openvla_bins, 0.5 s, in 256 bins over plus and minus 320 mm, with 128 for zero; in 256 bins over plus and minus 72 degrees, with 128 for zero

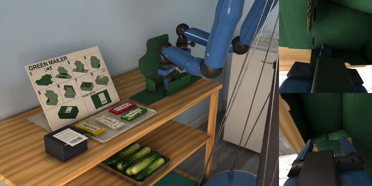R 238 -138 1981, 0 92 39, -76 -25 60, 87. L 153 -31 1850, 11 85 51, 64 -45 62, 0. Base. Camera 731, 0 -92 -39

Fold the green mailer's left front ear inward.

128 128 128 128 128 128 238 116 111 120 132 122 138 1 128 128 128
